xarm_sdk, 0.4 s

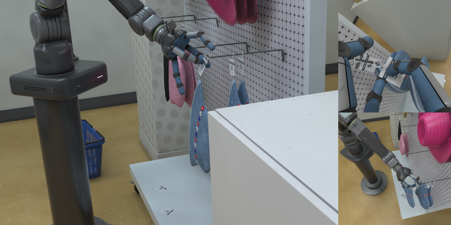R 673 -69 927, 87 -13 -47, -49 -12 -86, 150, tips 0 -57 147, -8 -1 132, 0 113 129, -19 1 151. Camera 1366 -1437 1298, -49 81 -32, 87 49 -7
arm.set_servo_cartesian([672.7, -69.5, 927.4, -118.7, -9.8, -93.4])
arm.set_gripper_position(850)
arm.move_thumb(0.0, -57.0, 146.8)
arm.move_index(-8.4, -0.8, 131.7)
arm.move_middle(0.0, 113.5, 129.1)
arm.move_ring(-19.2, 1.3, 151.0)

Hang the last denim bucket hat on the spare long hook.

arm.set_servo_cartesian([687.2, -53.4, 918.6, -112.6, -1.0, -95.6])
arm.move_thumb(0.0, -57.2, 146.7)
arm.move_index(-9.4, -1.1, 131.1)
arm.move_middle(0.0, 114.6, 127.9)
arm.move_ring(-14.2, 0.8, 149.5)
